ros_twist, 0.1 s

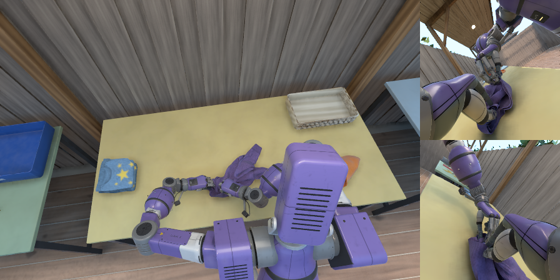R 360 177 843, 22 26 -94, 60 72 34, 0, tips 15 36 125, 21 49 125, 5 51 126, -12 47 121. L 399 236 805, 5 -58 -82, -7 81 -58, 2, tips 15 -35 124, 16 -61 125, 7 -43 72, -10 -41 64. Base. Camera 37 216 1943, 49 0 -87, -11 -99 -6

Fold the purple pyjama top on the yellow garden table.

right_twist: {linear: {x: 0.000, y: 0.000, z: 0.000}, angular: {x: 0.00, y: 0.00, z: 0.00}}
right_gripper: {position: 0.000}
right_thumb: {thumb_x: 0.000, thumb_y: 0.000, thumb_z: 0.000}
right_index: {index_x: 0.000, index_y: 0.000, index_z: 0.000}
right_middle: {middle_x: 0.000, middle_y: 0.000, middle_z: 0.000}
right_ring: {ring_x: 0.000, ring_y: 0.000, ring_z: 0.000}
left_twist: {linear: {x: -0.004, y: -0.005, z: 0.018}, angular: {x: 0.00, y: 0.00, z: 0.00}}
left_gripper: {position: 0.003}
left_thumb: {thumb_x: 0.000, thumb_y: 0.000, thumb_z: 0.000}
left_index: {index_x: 0.001, index_y: -0.015, index_z: 0.003}
left_middle: {middle_x: 0.000, middle_y: 0.000, middle_z: 0.000}
left_ring: {ring_x: 0.000, ring_y: 0.000, ring_z: 0.000}
cmd_vel: {linear: {x: 0.000, y: 0.000}, angular: {z: 0.00}}
